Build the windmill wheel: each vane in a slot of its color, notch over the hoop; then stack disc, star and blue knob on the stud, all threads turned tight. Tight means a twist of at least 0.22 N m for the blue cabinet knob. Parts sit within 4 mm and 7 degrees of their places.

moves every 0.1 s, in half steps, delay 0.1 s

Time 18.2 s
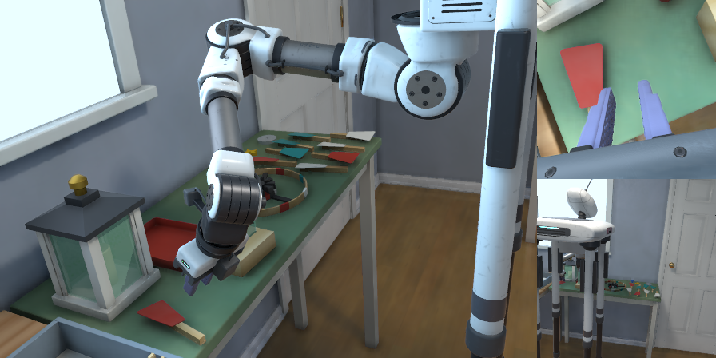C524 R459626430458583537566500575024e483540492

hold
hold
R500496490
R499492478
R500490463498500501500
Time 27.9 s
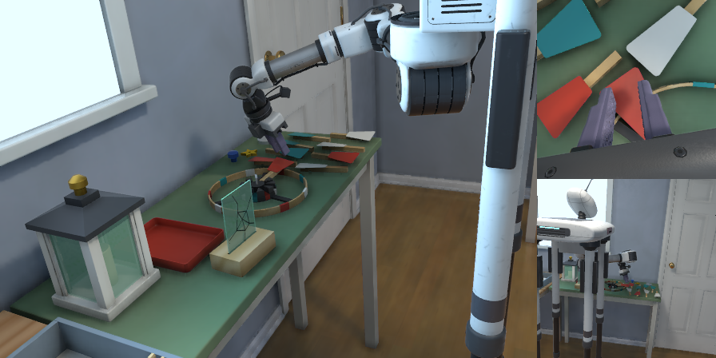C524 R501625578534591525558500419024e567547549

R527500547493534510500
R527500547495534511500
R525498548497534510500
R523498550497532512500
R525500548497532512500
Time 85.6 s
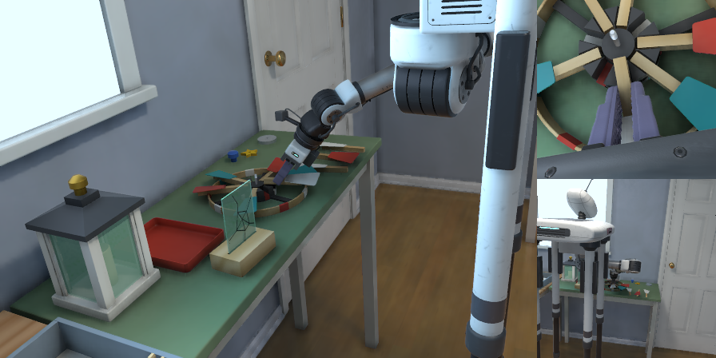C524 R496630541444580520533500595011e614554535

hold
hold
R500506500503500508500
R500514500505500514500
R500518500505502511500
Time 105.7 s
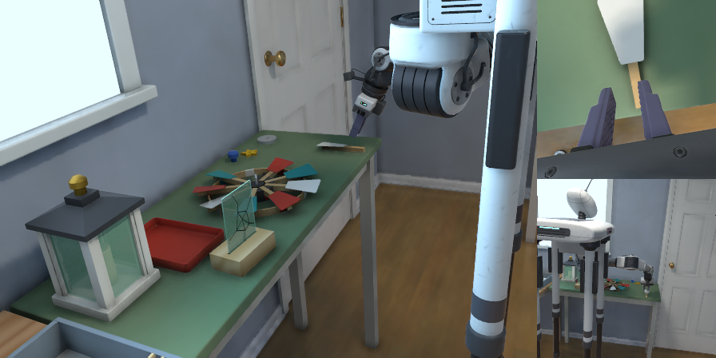C524 R553627600463591518545501589024e629544523

hold
hold
R494510502
R491520504500502500500
R487530507
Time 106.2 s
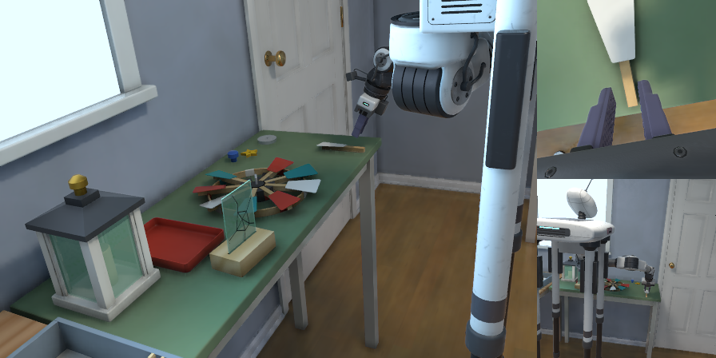C524 R554628601464591519546500589024e628545523

R486538508
R485540506
R485534506
R489526505
R494518505
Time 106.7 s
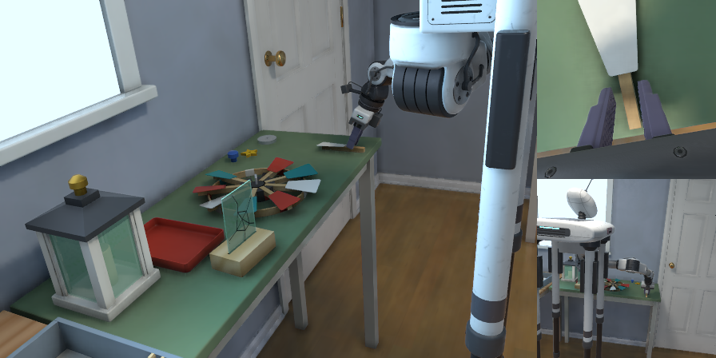C524 R550637603464591519547500588024e625550527

R497508502
hold
hold
hold
R500500500502500499476
hold
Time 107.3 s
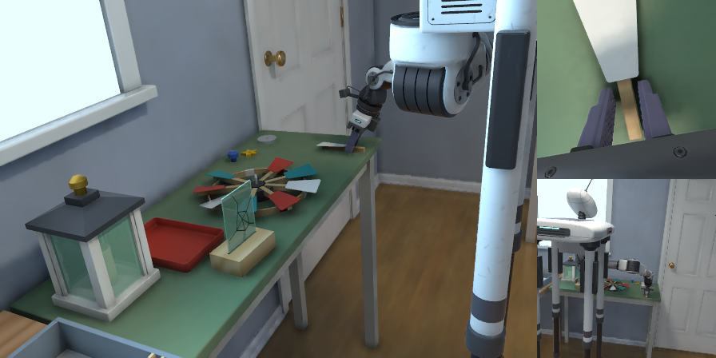C524 R549639603464591519547500588024e624552528

R500500500500500500500
hold
hold
hold
R500492500
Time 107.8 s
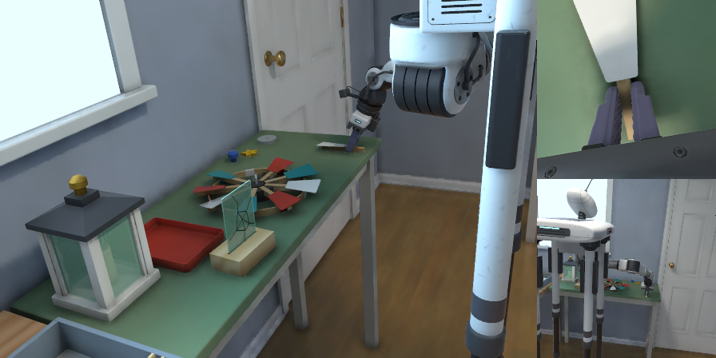C524 R549640603464591519547500588011e624551528

R500480500
R491464494500502500500
R474452484500508500500
R453454472500516500500
R432468460500522500500
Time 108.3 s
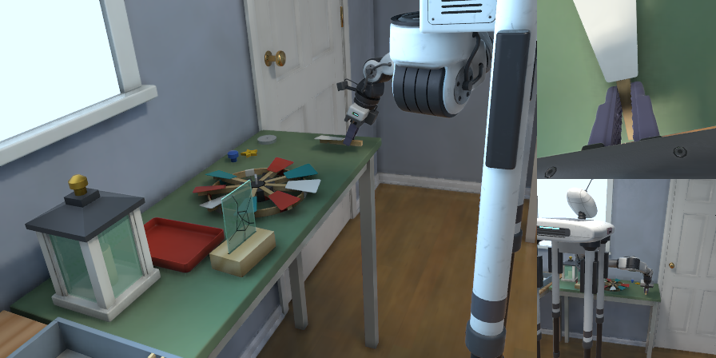C524 R547632602465591520549500587011e624546527

R421484451499528498500
R414494449497532500500e442446525
R414498449498532501500e450480526
R417498449500532500500e451498528
R417500449500534500500
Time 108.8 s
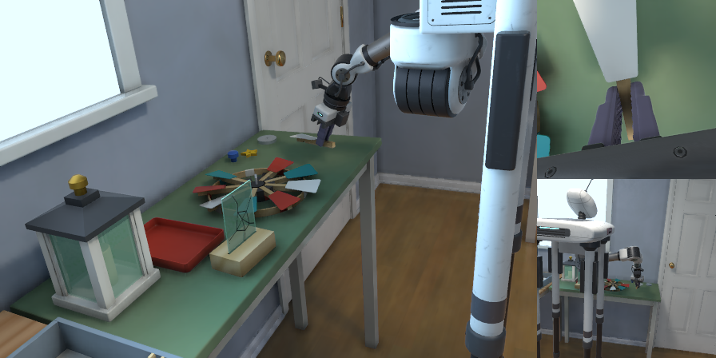C524 R525628590471591528570500572011e612532533

R415500450500534500500
R415500450500534500500
R417500449500534500500
R417502446497534500500
R415504448497534500500
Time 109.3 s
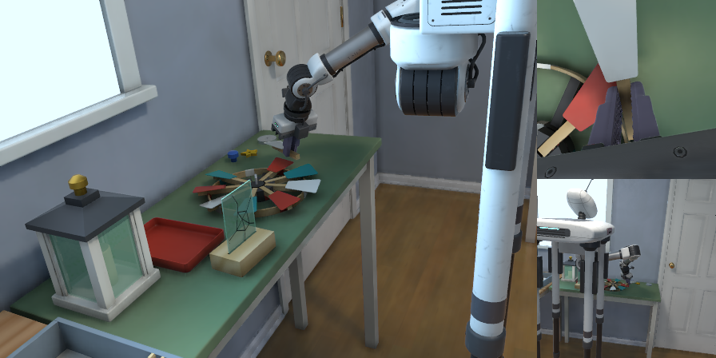C524 R502628576481591537588499547011e593533542

R421504451500530500500
R428508455502526499500
R443510465500520500500
R460510475500512500500
R478506486500506500500
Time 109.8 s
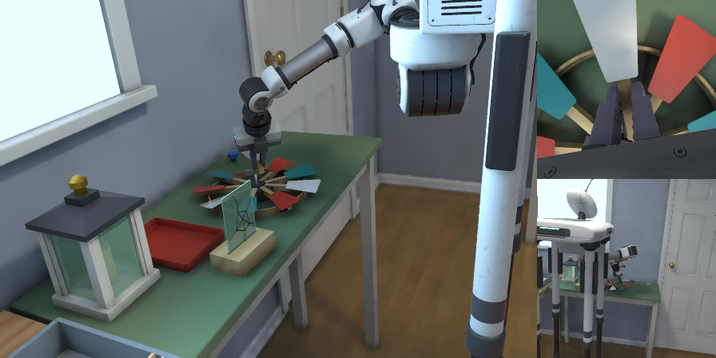C524 R482629564492591540597499522011e569538547

hold
hold
R500500500
hold
R498504501
R498510501
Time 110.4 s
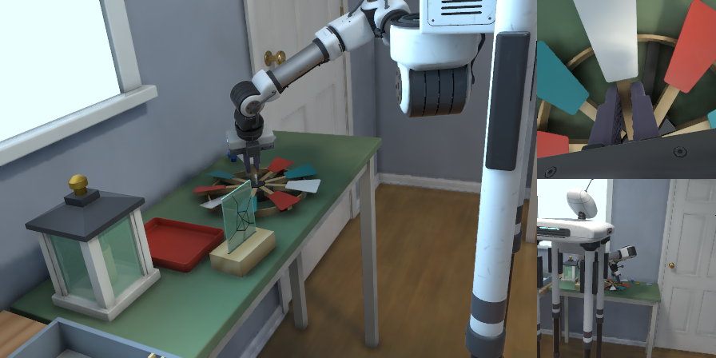C524 R479630562493591540598499520011e565539547

R497516500
R497518500
R498518501
R500516500
R500512500
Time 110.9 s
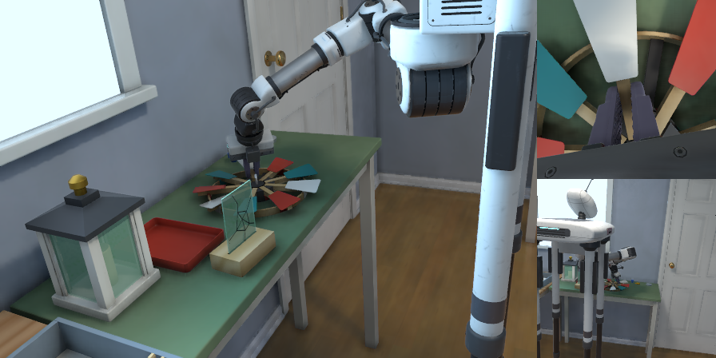C524 R479634562493591540598499520011e564541548

R500506500500502500500
R500502500
hold
hold
R500502500498500501513
hold
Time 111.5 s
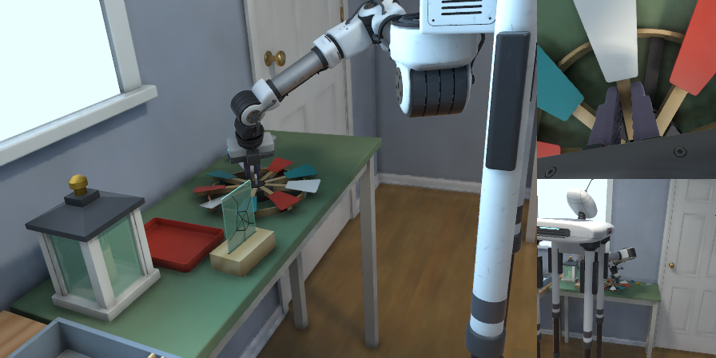C524 R479636562493591540598499519011e564542548

hold
hold
hold
hold
R500494500
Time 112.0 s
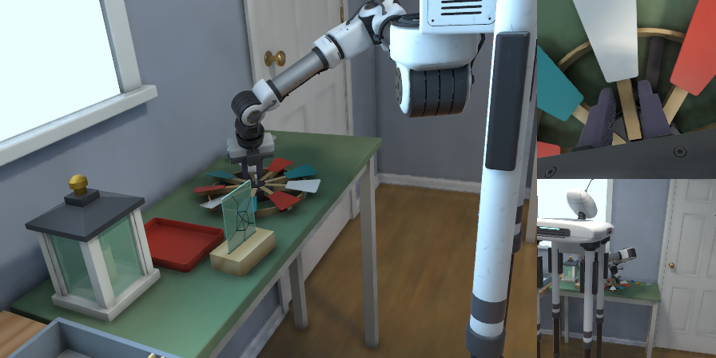C524 R479636562492591540598500519024e564543548

R502484496
R501472492
R502460489
R502458489
R501466494
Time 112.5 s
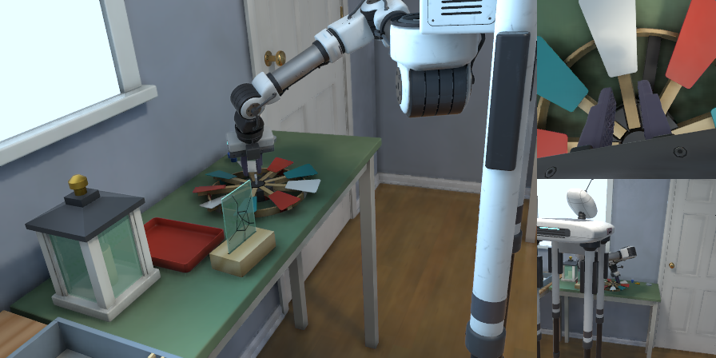C524 R479630560492591540598500519024e565539547

R500480497
R500492500
hold
hold
R500500500
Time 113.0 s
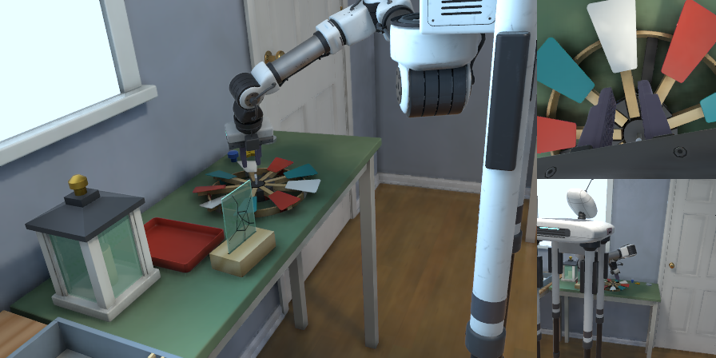C524 R479625560492591540598500519024e566536547

R500498507502500499540
R501494519502500499540e499492498
R505492538503500500540e506492498
R509492560504502502540e514496499
R510496579507502503540
R509498592508500501532
